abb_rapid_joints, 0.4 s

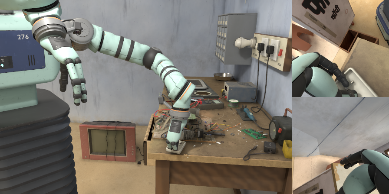R joints 122 36 -93 101 -129 87 -111, 505 32 287, 0 0 -100, 100 0 0, 81, tips 13 -10 103, 18 89 104, 3 90 105. L joints 36 68 -40 91 102 -83 -14, 448 389 13, -22 39 -90, -43 79 44, 5, tips 17 -16 105, 17 -35 98, 5 -34 54. Torso joints 226. Camera 972 -134 422, -76 58 -30, 61 79 -1
T_ROB_R: MoveAbsJ [121.7,36.3,-93.1,100.7,-129.2,86.8,-110.7], vmax, fine, tool0;
T_ROB_R: g_MoveTo 80.6;
T_ROB_R: Set_thumb [12.6,-10.3,103.3];
T_ROB_R: Set_index [17.8,89.0,104.3];
T_ROB_R: Set_middle [3.4,89.6,105.3];
T_ROB_L: MoveAbsJ [35.7,68.0,-39.5,91.4,101.7,-83.2,-13.6], vmax, fine, tool0;
T_ROB_L: g_MoveTo 5.4;
T_ROB_L: Set_thumb [17.2,-16.3,104.7];
T_ROB_L: Set_index [17.1,-34.7,98.1];
T_ROB_L: Set_middle [4.8,-33.9,53.6];
Set_torso [225.6];

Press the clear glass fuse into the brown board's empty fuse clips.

T_ROB_R: MoveAbsJ [121.7,36.4,-93.1,100.9,-129.2,86.8,-110.6], vmax, fine, tool0;
T_ROB_L: MoveAbsJ [36.2,69.1,-39.5,92.7,102.5,-84.1,-12.4], vmax, fine, tool0;
T_ROB_L: g_MoveTo 5.9;
T_ROB_L: Set_thumb [17.8,-16.1,104.1];
T_ROB_L: Set_index [16.9,-35.0,97.6];
T_ROB_L: Set_middle [4.8,-34.0,53.6];
